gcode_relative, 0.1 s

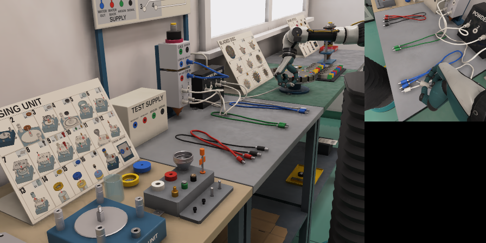R 345 -382 94, -50 27 -83, 82 46 -34, 2, tips 18 34 106, 18 58 108, 7 45 62, -10 43 56, -22 42 51. Base. Camera 295 1326 548, 29 -89 -34, -95 -30 -4

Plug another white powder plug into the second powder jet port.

G91 G1 X10.4 Y0.4 Z2.5 A-0.6 B1.3 C-6.9 S0.0
M100 (thumb) 0.0 -2.0 1.0
M100 (index) -1.0 2.0 2.0
